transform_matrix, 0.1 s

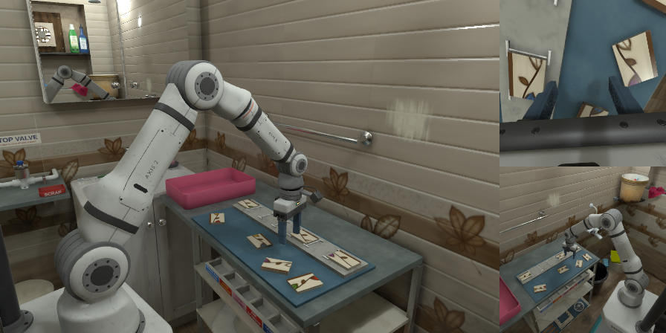R 602 -47 74, 1 0 -100, -99 -13 -1, 68. Camera -126 -623 560, 67 69 -28, 71 -70 -1
matrix: 0.135 -0.991 0.011 0.602 -0.991 -0.135 0.003 -0.047 -0.002 -0.011 -1.000 0.074; gripper: 0.068

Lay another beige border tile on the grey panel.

matrix: 0.245 -0.969 0.038 0.567 -0.962 -0.247 -0.113 -0.051 0.119 -0.008 -0.993 0.073
